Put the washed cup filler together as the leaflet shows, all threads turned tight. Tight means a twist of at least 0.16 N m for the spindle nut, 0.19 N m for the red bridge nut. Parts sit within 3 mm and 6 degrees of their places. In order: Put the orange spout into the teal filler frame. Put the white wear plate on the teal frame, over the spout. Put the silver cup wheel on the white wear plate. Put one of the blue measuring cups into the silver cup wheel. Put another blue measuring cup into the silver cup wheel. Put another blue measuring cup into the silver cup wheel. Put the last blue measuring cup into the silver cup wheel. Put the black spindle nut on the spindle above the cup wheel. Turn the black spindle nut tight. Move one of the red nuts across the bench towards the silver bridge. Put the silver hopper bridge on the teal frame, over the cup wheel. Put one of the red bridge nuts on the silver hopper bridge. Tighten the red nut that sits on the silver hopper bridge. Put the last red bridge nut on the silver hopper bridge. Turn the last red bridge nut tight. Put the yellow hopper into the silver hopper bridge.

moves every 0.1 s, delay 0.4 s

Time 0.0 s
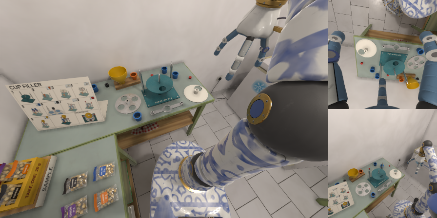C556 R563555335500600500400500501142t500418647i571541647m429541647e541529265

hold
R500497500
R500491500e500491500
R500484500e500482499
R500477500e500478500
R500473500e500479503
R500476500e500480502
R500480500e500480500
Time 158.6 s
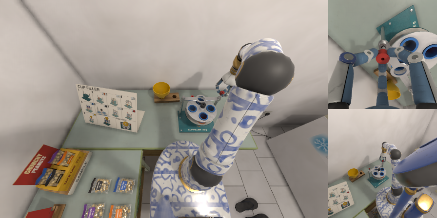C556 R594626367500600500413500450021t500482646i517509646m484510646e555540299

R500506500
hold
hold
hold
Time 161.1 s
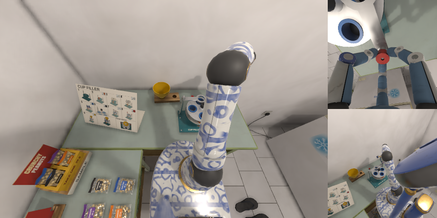C556 R594632366499600500588501547021t500482646i517508646m485509646e540545311

R502503500499559500500e485513514
R501503500499560500500
R501503500499561500500
R502503500499560500500
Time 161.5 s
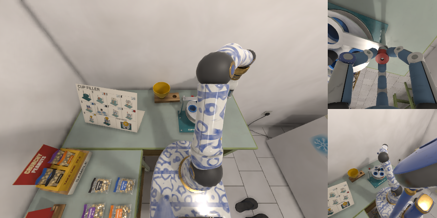C556 R594632366499600500591500460021t500481646i516508646m484508646e534549315

R501503500499559500500
R501503500499560500500e487519515
R501503500499556500500t500510496i489495495m511494495
R501503500499534500500t500503499i496498499m504498499
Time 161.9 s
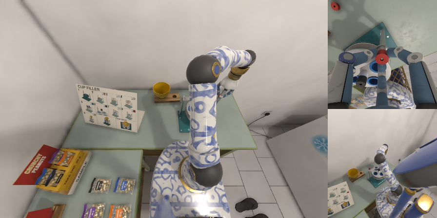C556 R594632366499600500525500403021t500481646i516508646m483508646e528554320

R501503500499512500500t500499500i501500500m500499500
Rt500498500m499500500
Rt500498500i502501500
Rt500497500i502501500m499501499
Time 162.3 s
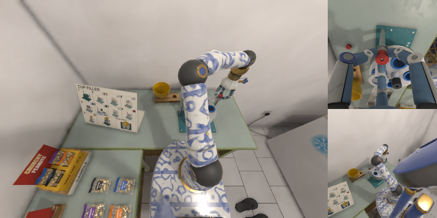C556 R594632366500600500446500416021t500482646i515509646m482509646e524560325

Rt500494500i506503500m496503499
Rm496504499
Rm497503500
Rm499502501
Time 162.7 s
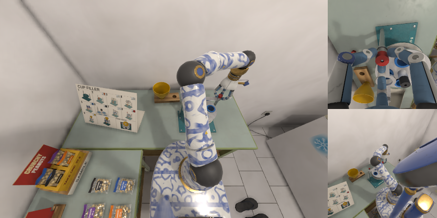C556 R594633366500600500442500419025t500480646i517510646m480510647e524561325

hold
Ri501501501
Rt500499500
hold
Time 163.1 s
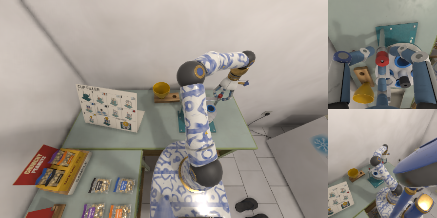C556 R594633366500600500442500418037t500474646i522513646m476514647e524561325

hold
R500499500500475500500
R500499500501450500500
R500499499501442500500
R499499499501441500500e510486488
R499499500501441500500
R500499500501441500500
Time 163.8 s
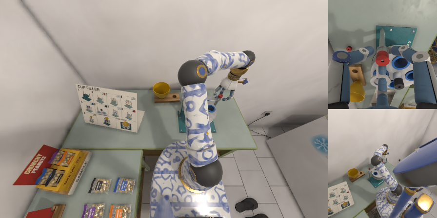C556 R594633366500600500476500403038t500473646i523514647m477514647e526558323

R500498500501441500500
R500499500501441500500
R500500500501441500500
R500500500501441500500e511492491
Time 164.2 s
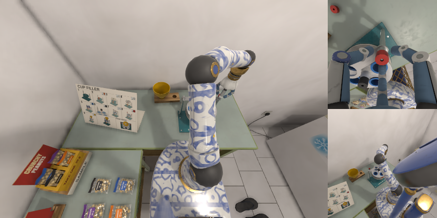C556 R594633366499600500561500420038t500473646i523514647m477514647e531551317

R500499500501441500500
R499499500500442500500
R500499500501442500500
R501499500501441500500
